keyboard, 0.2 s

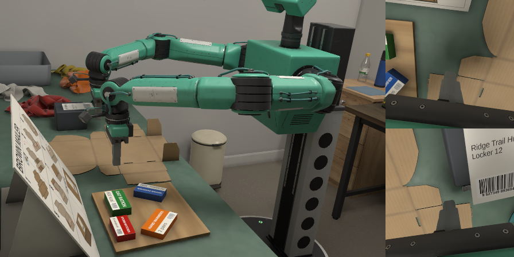R -314 519 1427, -1 100 5, -34 -5 94, 0. L -180 518 1057, 2 100 -4, -34 5 94, 0. Base. Camera 1395, 3 35 94, 100 -8 0

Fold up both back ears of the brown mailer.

L> f1
